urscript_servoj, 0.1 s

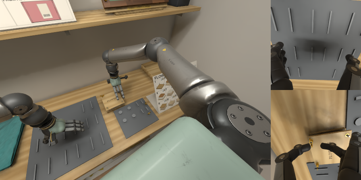R joints 93 24 -115 67 -69 9 -34, 647 -220 88, 3 -2 -100, -98 19 -4, 24, tips 0 -23 129, 23 97 134, 0 19 131, -23 95 135. L joints 100 36 -116 108 -68 1 64, 491 185 106, 0 1 -100, 12 99 1, 126, tips 0 92 134, 23 -90 136, 0 -90 136, -23 -90 137. Torso joints 771. Base. Head -34 49. Camera 122 -43 695, 54 -37 -75, -56 -83 0
servoj([1.6250, 0.4200, -2.0032, 1.1667, -1.1967, 0.1607, -0.5991]) # right
rq_move(206) # right
set_thumb([0.000, -0.023, 0.129]) # right
set_index([0.023, 0.097, 0.134]) # right
set_middle([0.000, 0.019, 0.131]) # right
set_ring([-0.023, 0.095, 0.135]) # right
servoj([1.7418, 0.6234, -2.0314, 1.8845, -1.1931, 0.0184, 1.1176]) # left
rq_move(0) # left
set_thumb([0.000, 0.092, 0.134]) # left
set_index([0.023, -0.090, 0.136]) # left
set_middle([0.000, -0.090, 0.136]) # left
set_ring([-0.023, -0.090, 0.137]) # left
set_torso([0.771])
set_base([0.000, 0.000, 0.0000])
set_head([-0.5931, 0.8496])

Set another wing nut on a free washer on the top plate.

servoj([1.6020, 0.5358, -1.9194, 1.3377, -1.2473, 0.0588, -0.2551]) # right
rq_move(202) # right
set_thumb([0.000, -0.024, 0.129]) # right
set_index([0.023, 0.102, 0.130]) # right
set_middle([0.000, 0.021, 0.131]) # right
set_ring([-0.023, 0.102, 0.130]) # right
set_index([0.023, -0.089, 0.137]) # left
set_middle([0.000, -0.090, 0.137]) # left
set_ring([-0.023, -0.090, 0.136]) # left
set_base([0.000, 0.000, 0.0004])
set_head([-0.5912, 0.8496])
